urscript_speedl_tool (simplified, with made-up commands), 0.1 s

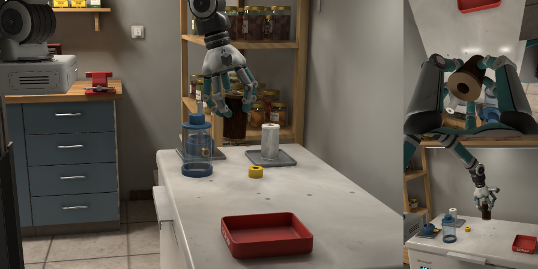R 79 211 1141, 26 96 -9, -61 23 76, 51, tips 0 -36 146, 32 -10 146, 19 27 146, -19 26 146, -32 -10 146. Base. Camera 445, 0 23 97, 100 0 0

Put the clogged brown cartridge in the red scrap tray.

speedl(in_tool([0.116, -0.191, 0.131, 0.08, 0.06, 0.34]), a=5)
rq_move(196)
set_thumb([0.000, 0.000, 0.000])
set_index([0.000, 0.000, 0.000])
set_middle([0.000, 0.000, 0.000])
set_ring([0.000, 0.000, 0.000])
set_little([0.000, 0.000, 0.000])
set_base([0.000, 0.000, 0.00])
